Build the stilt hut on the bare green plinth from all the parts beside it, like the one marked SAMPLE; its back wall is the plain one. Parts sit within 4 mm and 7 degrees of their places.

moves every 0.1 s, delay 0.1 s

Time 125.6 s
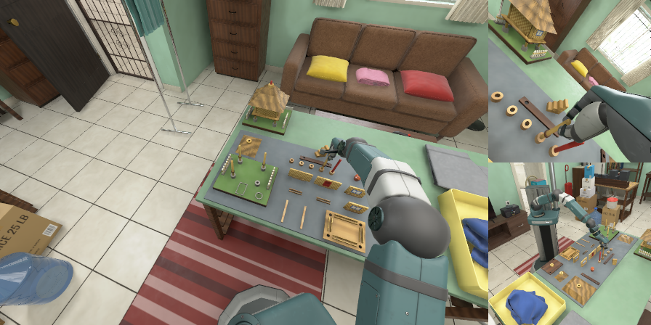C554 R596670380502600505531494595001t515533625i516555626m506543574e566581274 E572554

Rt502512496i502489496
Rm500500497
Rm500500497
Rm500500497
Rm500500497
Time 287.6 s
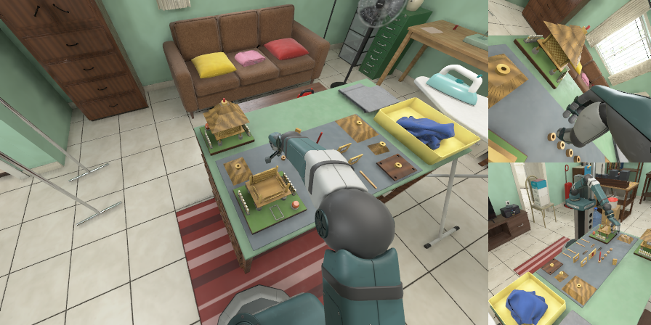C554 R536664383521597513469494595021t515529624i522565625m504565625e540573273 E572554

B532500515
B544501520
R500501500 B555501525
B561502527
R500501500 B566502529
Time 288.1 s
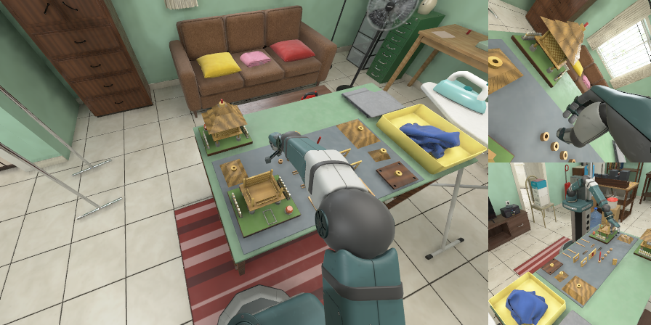C554 R536664383521597513469494595021t515529624i522565625m504565625e540573273 E572554

B567502530
B565502528
B559501526
B551501522
B540501518
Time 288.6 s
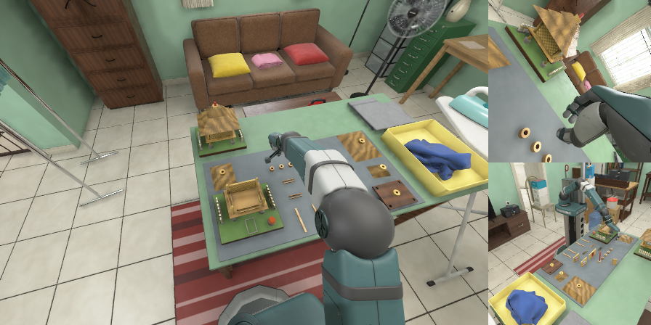C554 R536664383521597513469494595021t515529624i522565625m504565625e540573273 E571554

R500501500 B528501513
B515500506
hold
R499500499
R499500499
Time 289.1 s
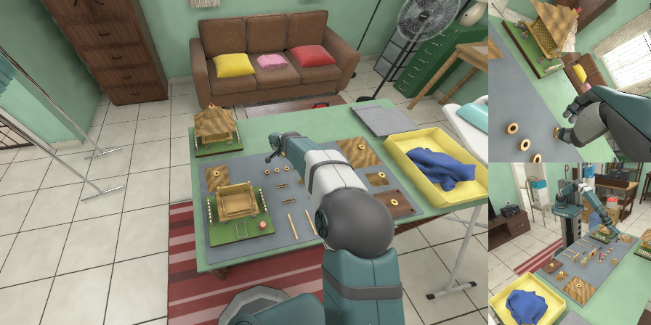C554 R536664383521597513469494595021t515529624i522565625m504565625e540573273 E571554

hold
hold
hold
R502502502501499499500t500498500i500502500m500503500
R504503505502497497500t500487500i500513500m500513500
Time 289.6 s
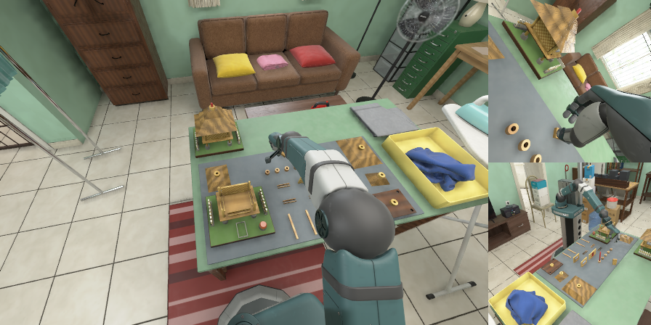C554 R536664383521597513469494595021t515529624i522565625m504565625e540573273 E572554

R508506510503495494500
R512507514504493492500
R516510518505491490500
R518511521507490488500
R518512522507490487500
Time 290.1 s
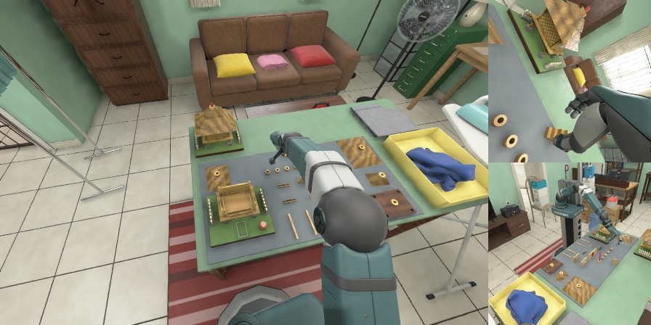C554 R541667389530593521459493591046t515516624i522578625m504577625e541578276 E572554

R518512522507490486500
R519511522507490486500
R519512522507490486500
R517511520506491486500
R515511518505492488500
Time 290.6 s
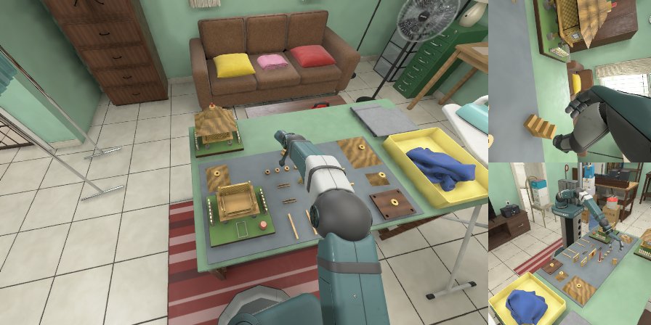C554 R551672401546580538442495581047t515516624i522578625m504578625e544590281 E572554

R511513514504495491500
R508517509503496494500
R504517504502498496500
R502513501
R500508500
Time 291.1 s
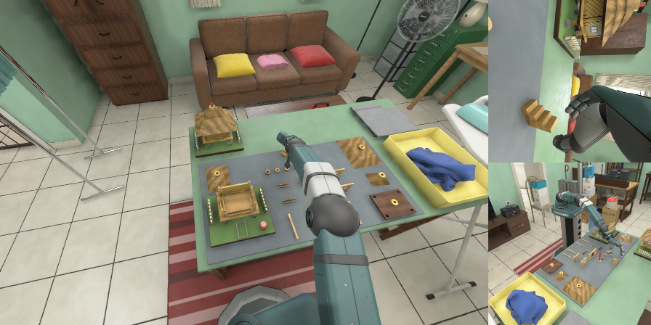C554 R557679408554570547434500575047t515516624i522578625m504578625e546602284 E572554

hold
hold
R500501500
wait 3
R500506500
R501513500
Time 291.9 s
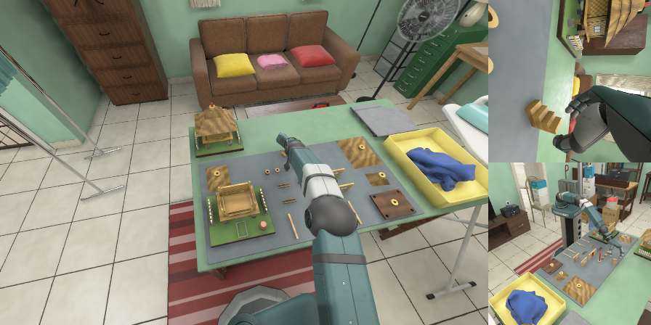C554 R557680408554570547434500576047t515516624i522578625m504578625e546603285 E572554

R501521500
R500525500
R500521499
R500515500
R500508500
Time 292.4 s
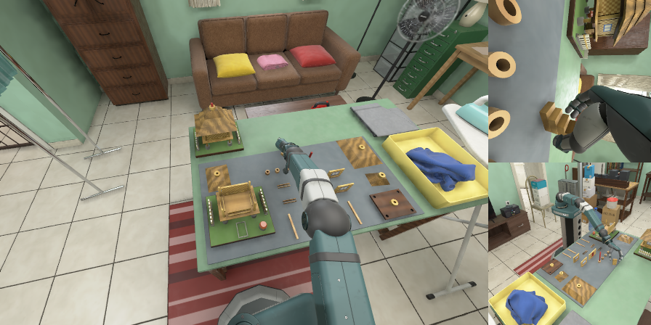C554 R557689408554570547434500576047t515516624i522578625m504578625e546610285 E572554

hold
hold
Rt500506500i500495500m500495500
hold
Ri500495500m500495500
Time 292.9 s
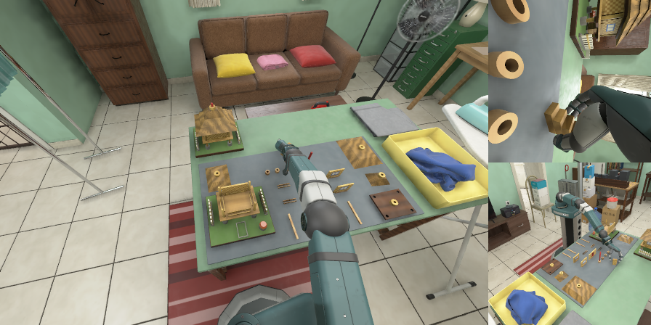C554 R557691408554570547434500576042t515519624i522575625m504575625e546612286 E572554

Rt500504500i500495500m500495500
Rt500504500i500495500m500495500
Ri500495500m500495500
Rt500504500i500495500m500495500
Rt500504500i500495500m500495500
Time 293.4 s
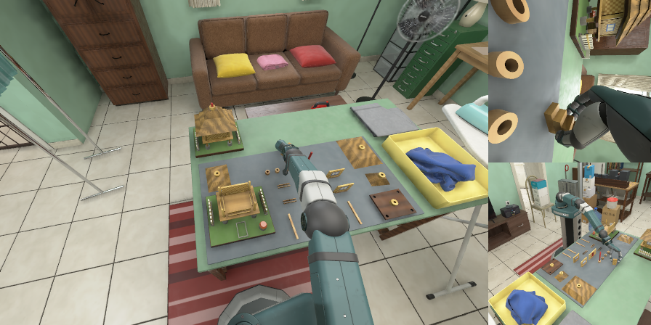C554 R557691408554570547434500576029t515524624i522568625m504568626e546611286 E572554

Rt500504499i499498499m500499499
Rt501514496i499492497m500496498
Rt502523493i499487496m500493497
Rt502525492i499484495m500492497
Rt502525492i499483495m500491497
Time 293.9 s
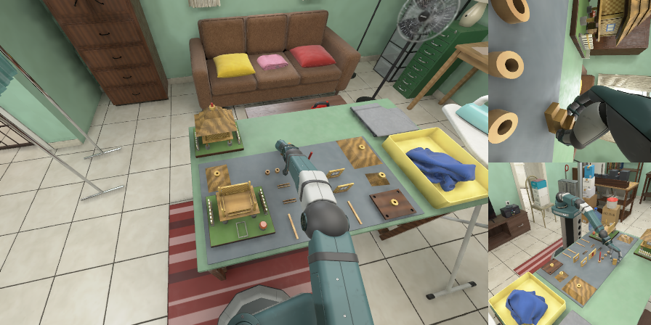C554 R557691408554570547434500576025t516527624i521566625m504566625e546611286 E572554

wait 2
Ri500484495
hold
R500500500
R500495500
R499488498
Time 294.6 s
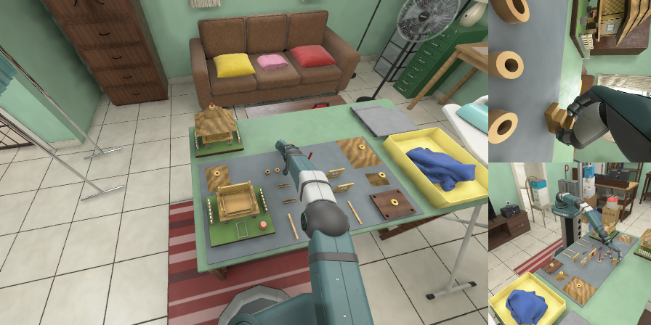C554 R557691408554570547434500576024t516526624i521566625m504566625e546611286 E572554

R497481490
R494478480500499500500
R489479467
R486484455500498500500
R484487448
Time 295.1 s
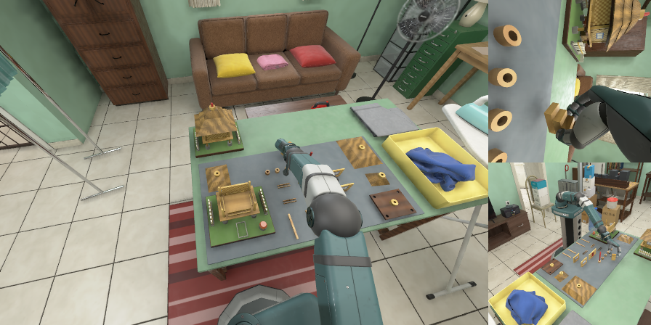C554 R554682400553570548434500575024t516526624i521566625m504566625e545595283 E572554

R483487445499498500500
R483487446499497500500
R483487445499497500500
R483487446499497500500t501525492
R484487447499497500500
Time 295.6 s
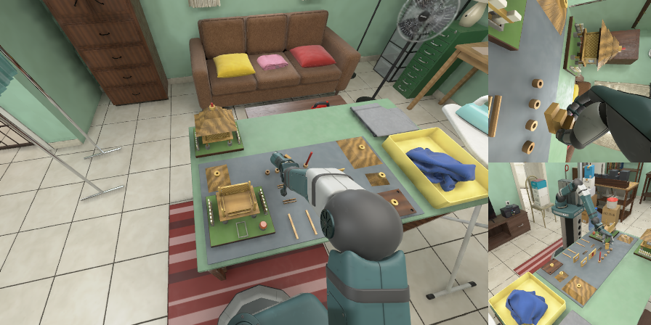C554 R545674373551570550430500572024t516526624i521566625m504566625e541569271 E572554

R485488450499497500500
R486490456499497500500
R490493468
R494497480500499500500
R498500491
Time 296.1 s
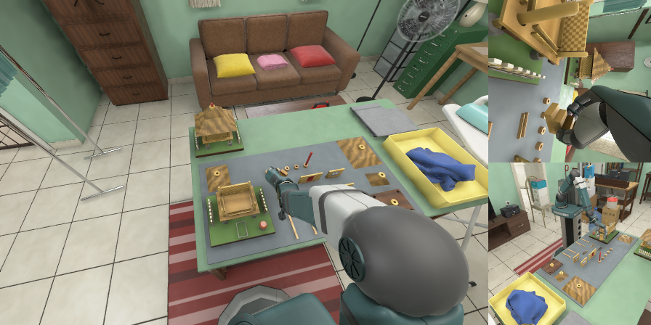C554 R538668350548570553427500568024t515527624i521566625m504566625e539555259 E572554

hold
R500501500499500500500
hold
hold
hold
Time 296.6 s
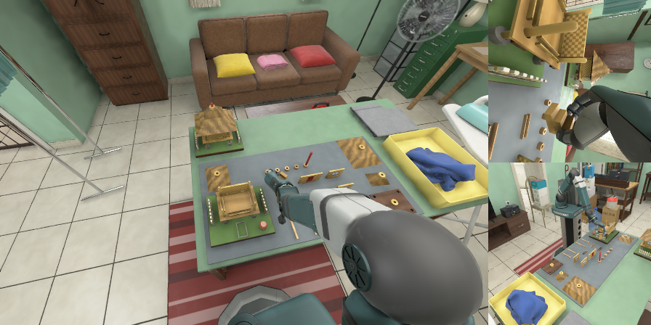C554 R537668348548570553426500568024t515527624i521566625m504566625e538554257 E572554

B506500498
B515500495
R502501500 B527500493
B537500490
B547500488
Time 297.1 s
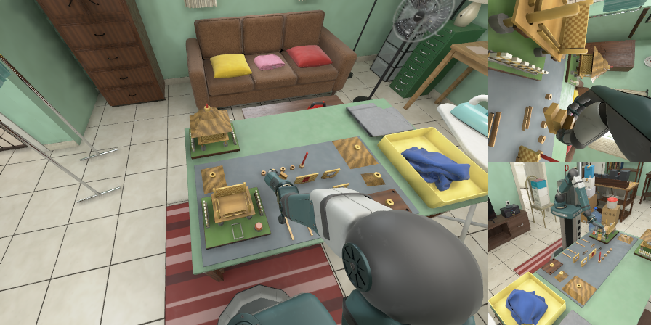C554 R537668348548570553426500568024t515527624i521566625m504566625e539554257 E572554

B556499484
B563499482
B567499481
B570499481
B571499480
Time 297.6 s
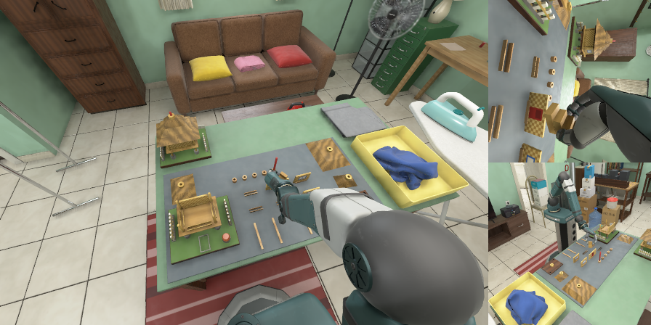C554 R537668348548570552426500568024t515527624i521566625m504566625e538554257 E572554

B571499480
B567499480
B563499481
B556499484
B549499486
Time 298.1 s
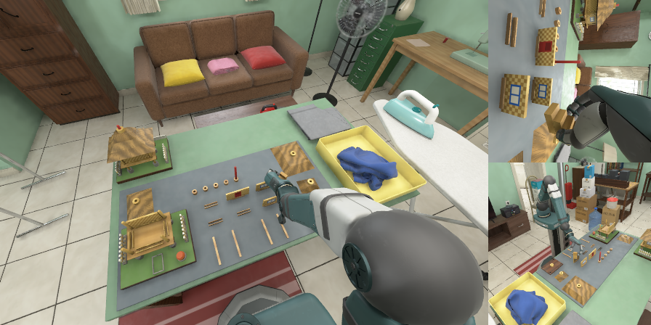C554 R537668348548570552426500568024t515527624i521566625m504566625e538554257 E571554

B539499489
B529500493
B517500497
B507500500
B501500506
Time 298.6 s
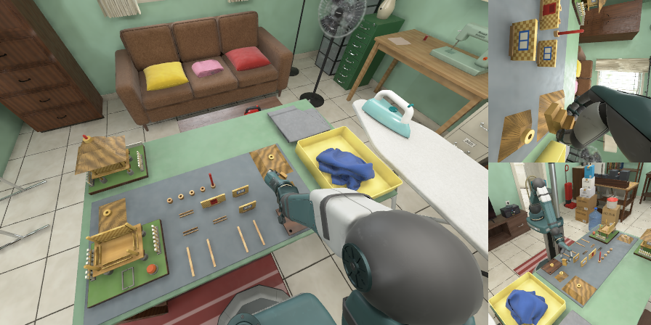C554 R537668348548570553426500567024t515527624i521566625m504566625e538554257 E571554

B499500517
B499500530
R499501500 B500500542
B500500552
B500500561
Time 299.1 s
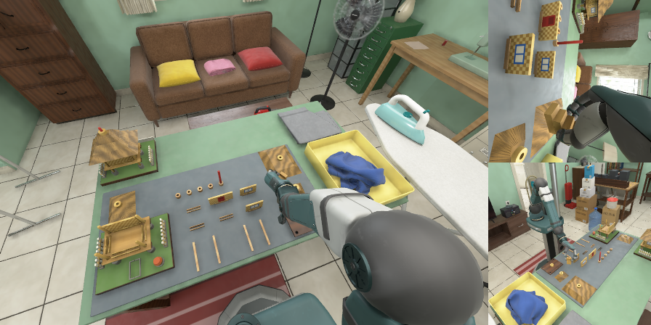C554 R537668348548570553426500567024t515527624i521566625m504566625e538554257 E571554

B500500569
R499501499 B500500575
B500500580
R499501500 B500500582
B500500583
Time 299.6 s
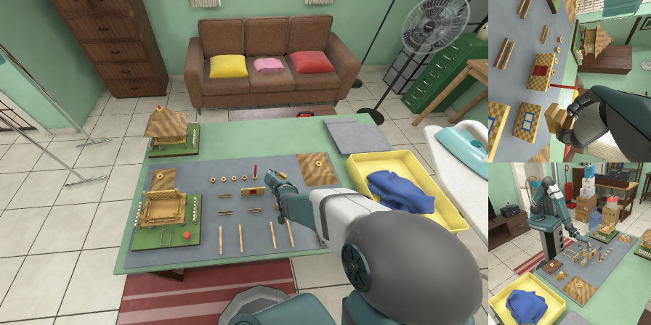C554 R537668348548570553426500567024t515527624i521566625m504566625e538554257 E571554

B500500582
B500500579
B500500576
B500500570
B500500562
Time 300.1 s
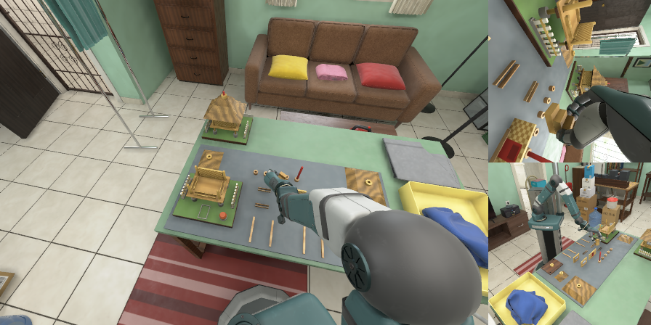C554 R537668348548570553426500567024t515527624i521566625m504566625e538554257 E572554

B500500552
B500500542
R501501499 B500500531
B500500519
hold
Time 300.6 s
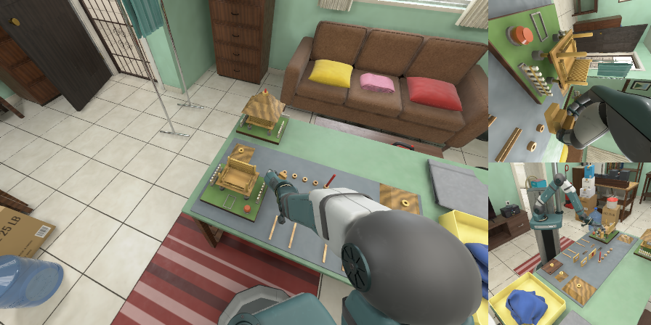C554 R537668348548570553426500567024t515527624i521566625m504566625e538554257 E572554

R501500500
hold
R500501500
hold
hold
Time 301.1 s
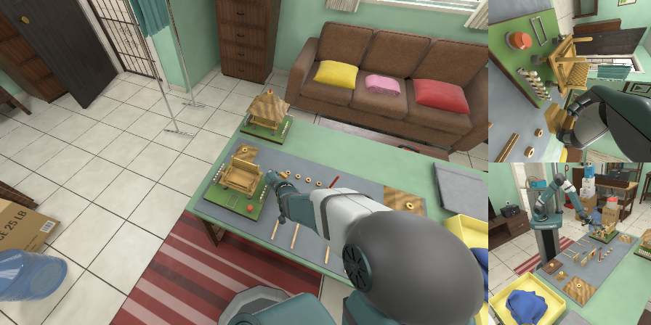C554 R537668348548570553426500568024t515527624i521566625m504566625e538554257 E572554

hold
R496497499500499500500
R491492498500498500500
R483484496500497500500
R476476494500495500500
R468469493500494500500
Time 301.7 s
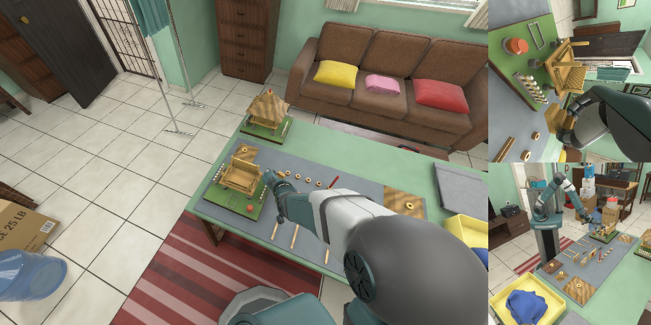C554 R533664347547570554425500566024t515527624i521566625m504566625e537552254 E572554

R462466492500493500500
R457469490499492500500
R453476489499491500500
R450488489499490500500
R449500490500490501500
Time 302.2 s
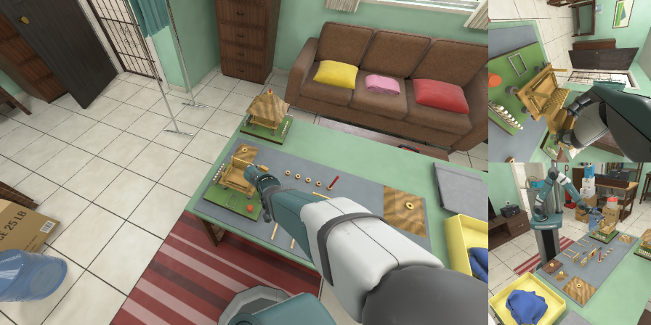C554 R514649343539571559416501555024t515527624i521566625m504566625e532544242 E572554

R453516491500491501500
R458529491500492500500
R467541492499494500500
R475548494500495500500
R484548496
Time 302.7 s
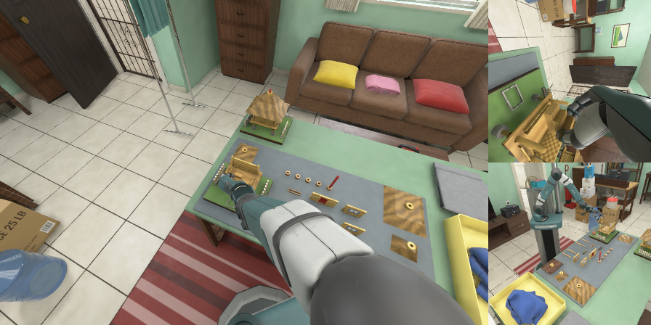C554 R492658339530571564409501542024t515527624i521566625m504566625e524548247 E572554

R491544497
R496537498
R498533499500500500500
R499524499
R499517499
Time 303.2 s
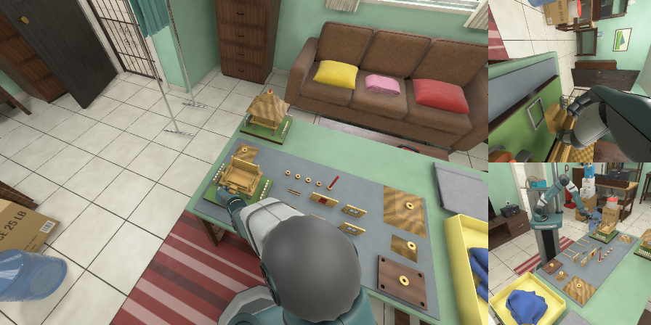C554 R488678338528571564408501539024t515527624i521566625m504566625e517561259 E572554

R499509499
hold
R500501500500500500500
R500501500
hold
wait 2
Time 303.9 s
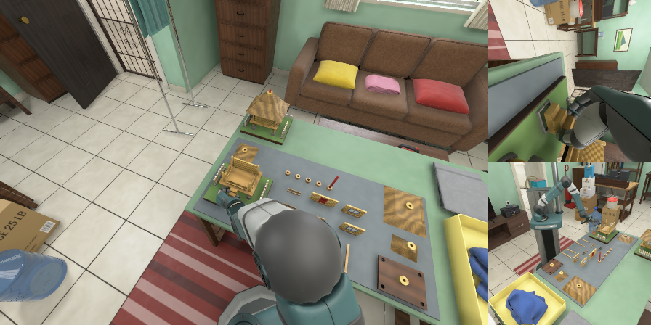C554 R488683338528571564408500539024t515527624i521566625m504566625e516564261 E572554

R500502499
R500503499
R501505500
R501506500
R500506500
R500506499
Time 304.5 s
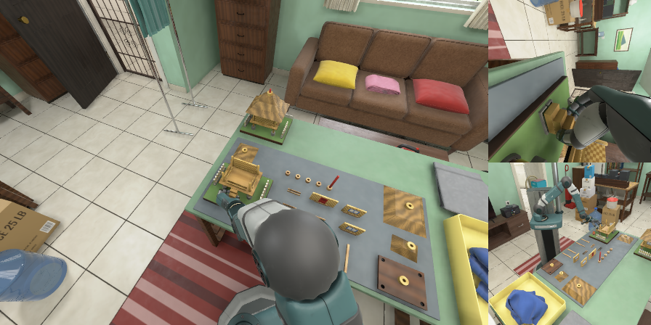C554 R488684338528571564408501539024t515527624i521566625m504566625e515565262 E572554

R500505500
R500504500
hold
hold
hold
hold
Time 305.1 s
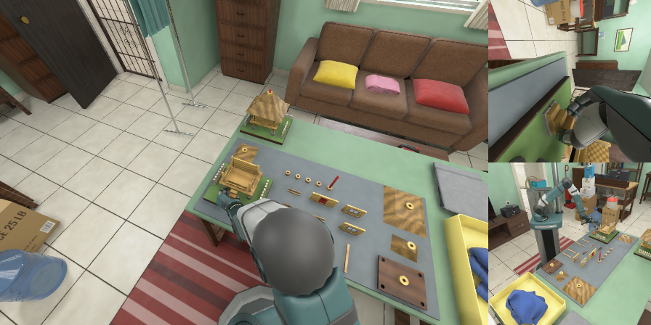C554 R488686338528571565408500539025t515526624i521566625m504566625e515566263 E572554

Rt501513497i500492498m500496499
Rt501500500i500499500m500499500
Rt500498500i500502500m500502500
Rt500496500i500504500m500504500
Rt500492500i500510500m500510500
Rt500492500i500509500
Rt500495500i500506500
Rt500499500
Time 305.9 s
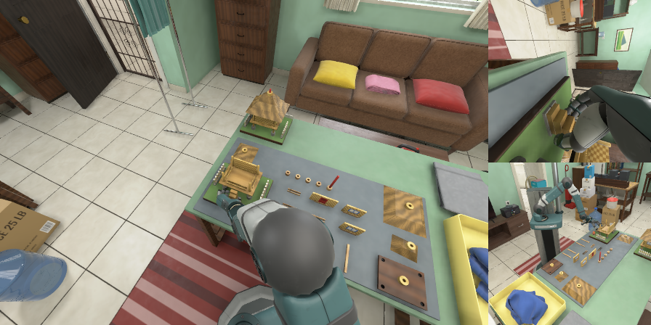C554 R488686338528571564408501539044t515517624i521576625m503576626e515566263 E572554

Rm501500500
hold
R500498500
R500493500
R500482499
R501469499
R503458501
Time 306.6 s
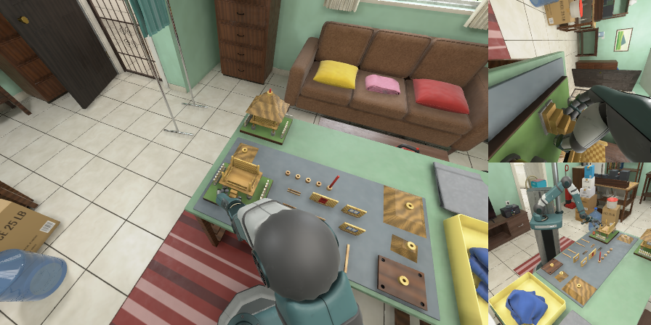C554 R488683337528571564408500539044t515517624i521577625m504576626e516564261 E572554

R507450503500501500500
R512449505500503500500
R516452506500503500500
R521462507500504500500
R526476509499505500500
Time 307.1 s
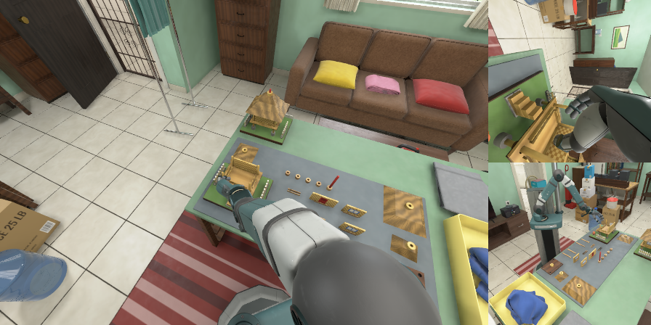C554 R492658339530571564409500542044t515517624i521577625m504576626e523549247 E572554

R533490513499507500500
R542500517500509500500
R550508518500510500500
R553511519500511500500
R553513520500511500500
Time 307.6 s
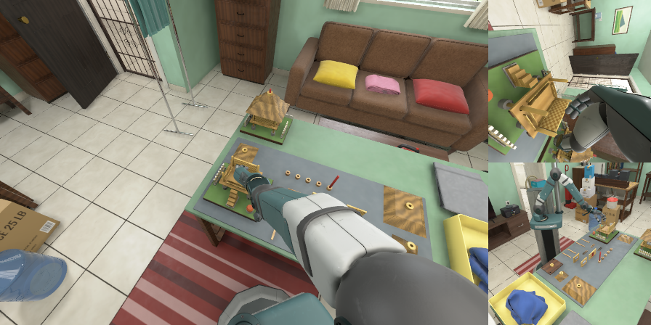C554 R510653345538571559416501553044t515517624i521577625m504576626e530547246 E572554

R553517519501510500500
R553520519501510499500
R552522518500510499500
R552523518500510500500
R551523518500509500500
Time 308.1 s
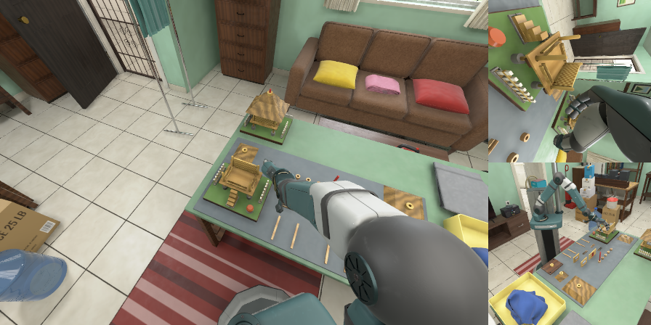C554 R539663356549572550428501569044t515517624i521577625m504576626e540555258 E572554

R549522517501509500500
R545520516501508500500
R536516512500506499500
R525511508500504499500
R513506504
